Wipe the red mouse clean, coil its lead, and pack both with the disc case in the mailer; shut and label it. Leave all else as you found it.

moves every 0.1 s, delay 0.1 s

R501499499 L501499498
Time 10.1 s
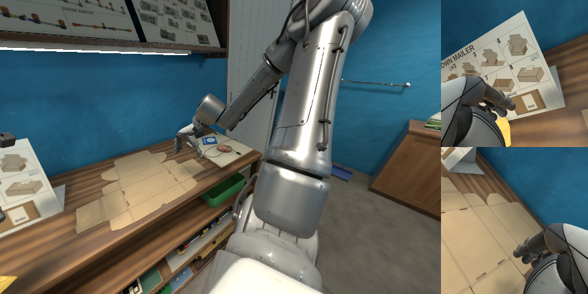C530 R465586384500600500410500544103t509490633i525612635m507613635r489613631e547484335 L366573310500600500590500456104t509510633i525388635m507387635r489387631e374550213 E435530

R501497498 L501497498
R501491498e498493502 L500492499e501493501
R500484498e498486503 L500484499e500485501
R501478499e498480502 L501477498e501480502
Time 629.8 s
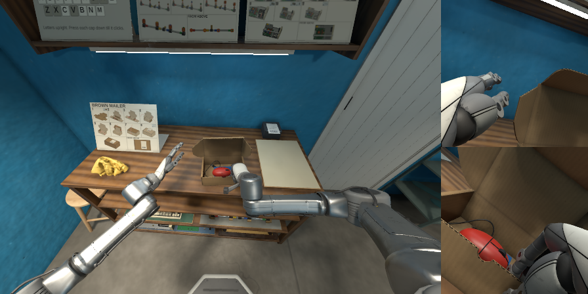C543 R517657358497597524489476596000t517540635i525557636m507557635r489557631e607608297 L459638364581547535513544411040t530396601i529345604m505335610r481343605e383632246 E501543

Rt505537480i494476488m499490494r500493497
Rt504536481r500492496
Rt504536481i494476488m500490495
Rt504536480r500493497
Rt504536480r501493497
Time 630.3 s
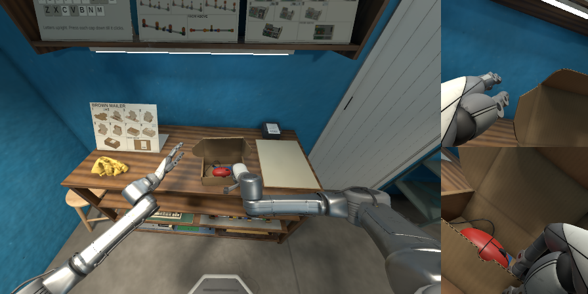C543 R517657358497597524489476596000t517543634i525556636m507555634r488554632e607608297 L459638364581547535513544411040t530396601i529345604m505335610r481343605e383632246 E501543

Rt504536480
Rt504536480
Rt504536480
Rt504536481
Rt504536481
Rt504536481
R501499500t504536481
R499499506t504536481 L503501505
R498498514500502500500t504536481 L506504511500501500500
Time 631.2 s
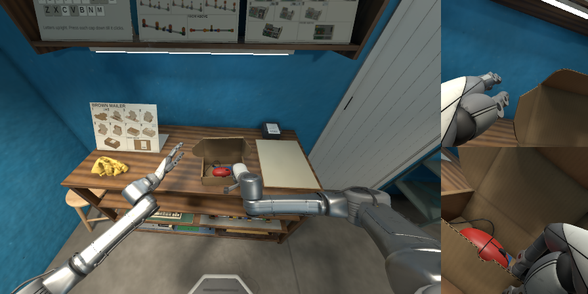C543 R517657359497597524489476596000t517543634i525556636m507555634r489554632e607608297 L459638364581547535513544411040t530396601i529345604m505335610r481343605e383632246 E501543

R497498518500503500500t504536481r500492496 L507505515
R496499519501503500500t504536481 L507505517
R496498518501503500500t504536481e489497511 L507504516500501500500
R497498518500503500500t504536481m498491496 L507504515
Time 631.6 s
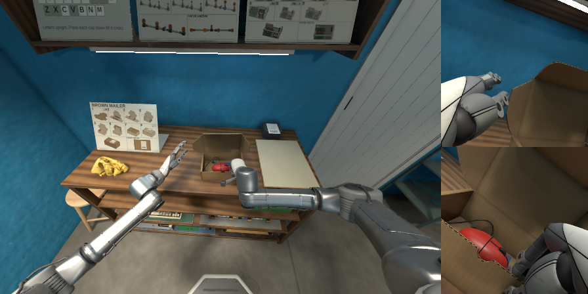C544 R516657366498597524493476597000t517542634i525555636m507555634r489554632e603608300 L462640371582546534511544411040t530396601i529345604m505335610r481343605e385632252 E501543

R498499512t504536481 L507504515
R500500504501501500500t504536481 L508505515500501500500
R500500499t504536481 L508504515
Rt504536481m500492495 L507504515
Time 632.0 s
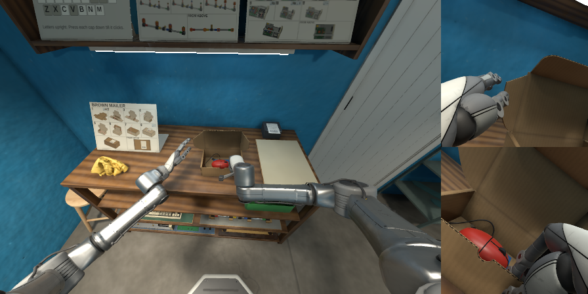C544 R515657371498597524495476597000t517542634i525556636m505555635r489554632e601607303 L465643378583546532510544411040t530396601i529345604m505335610r481343605e387632260 E501543

Rt504536481 L505503510
Rt503536481
R501500499t503536481
Rt503536481
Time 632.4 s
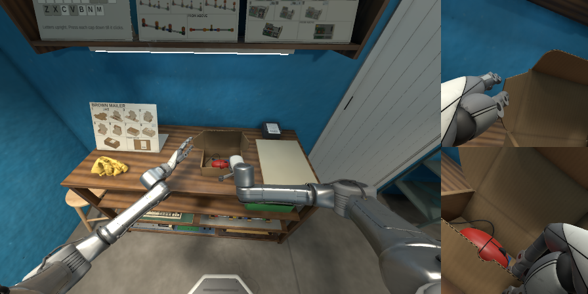C544 R515657371498597524495476597000t517543634i525556636m505555634r489554632e600607303 L467644382583546532510544411040t530396601i529345604m505335610r481343605e389632265 E501543

Rt503536482
Rt503536481 L505500499
Rt503536481 L510501499
Rt503536481m500492496 L513501499
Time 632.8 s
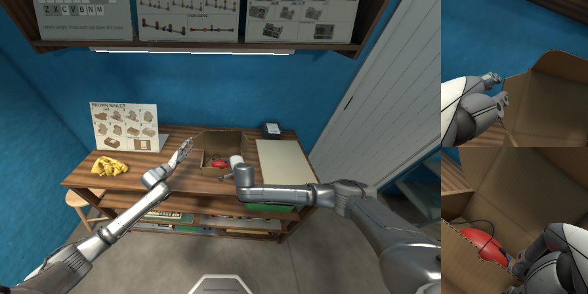C544 R515657371498597524495476597000t517542634i525556636m505555634r489554632e601607303 L468644382583546532510544411040t530396601i529345604m505335610r481343605e390632265 E501543

Rt503536481r500492496 L513501498
Rt503536481i494476487 L511501497
Rt503536481 L508501495
Rt503536481 L505500494
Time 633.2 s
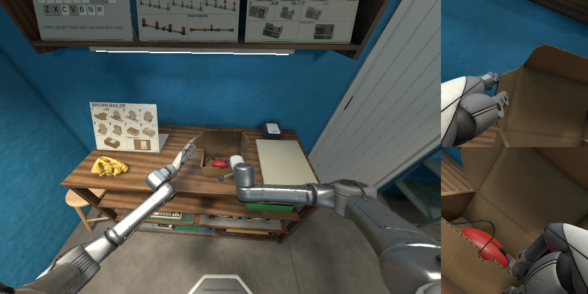C544 R515657371498597524495476597000t517542634i525556636m505555634r488554632e600607303 L473645381583546532510544411040t530396601i529345604m505335610r481343605e394635264 E501543

Rt502536481 L505500493
Rt502536481 L506500493i500501501
Rt502536481r501492496 L507499494
Rt502535481 L507499494
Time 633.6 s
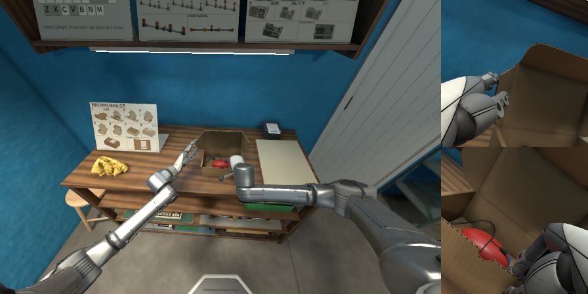C544 R515657371498597524495476597000t517542634i525556636m505555634r488554632e601607303 L475645379583546532510544411040t530396601i528345604m505335610r481343605e396637262 E501543

Rt502535481 L507500493i501501501
Rt502535481 L507500493
Rt502535481 L508499493
Rt502535481 L509499494
